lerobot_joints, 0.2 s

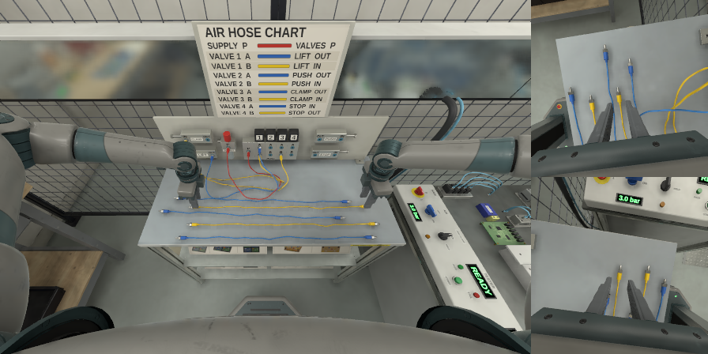R joints 84 55 -118 106 72 -67 147, 527 -395 59, -1 -14 -99, -100 -1 1, 37. L joints 83 42 -117 109 70 -70 164, 525 272 57, 0 14 -99, 100 0 0, 29. Torso joints 869. Base. Head 0 53. Camera 130 -1 736, 60 0 -80, 0 -100 0
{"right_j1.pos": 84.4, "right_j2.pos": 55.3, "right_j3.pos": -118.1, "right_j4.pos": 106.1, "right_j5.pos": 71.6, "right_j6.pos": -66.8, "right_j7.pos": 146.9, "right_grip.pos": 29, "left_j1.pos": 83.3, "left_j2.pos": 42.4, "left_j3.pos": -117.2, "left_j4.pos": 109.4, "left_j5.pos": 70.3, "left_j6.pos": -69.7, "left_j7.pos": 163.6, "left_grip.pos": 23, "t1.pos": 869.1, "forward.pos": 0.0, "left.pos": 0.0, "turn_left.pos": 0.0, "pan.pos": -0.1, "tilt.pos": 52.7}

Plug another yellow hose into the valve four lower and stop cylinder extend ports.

{"right_j1.pos": 82.5, "right_j2.pos": 54.4, "right_j3.pos": -118.3, "right_j4.pos": 104.4, "right_j5.pos": 70.3, "right_j6.pos": -65.6, "right_j7.pos": 147.2, "right_grip.pos": 18, "left_j1.pos": 81.2, "left_j2.pos": 42.2, "left_j3.pos": -117.5, "left_j4.pos": 107.3, "left_j5.pos": 68.9, "left_j6.pos": -68.2, "left_j7.pos": 162.8, "left_grip.pos": 15, "t1.pos": 869.0, "forward.pos": -0.1, "left.pos": -0.1, "turn_left.pos": 0.0, "pan.pos": -0.1, "tilt.pos": 52.7}
